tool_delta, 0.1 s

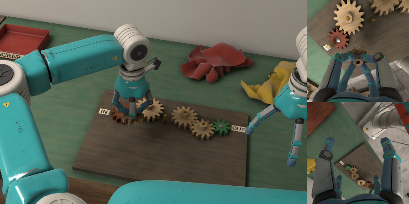R 293 599 520, 0 100 0, -100 0 7, 126, tips 0 -73 123, 72 0 123, 0 72 123, -72 0 123. L -27 734 701, 1 100 0, 100 -1 4, 18, tips 0 16 121, 15 0 121, 0 -15 121, -15 0 121. Camera 843, 3 71 71, 100 -4 0

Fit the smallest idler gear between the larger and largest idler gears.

R500500500 L517551499500500498485t500495497i491500496m500508496r510500495
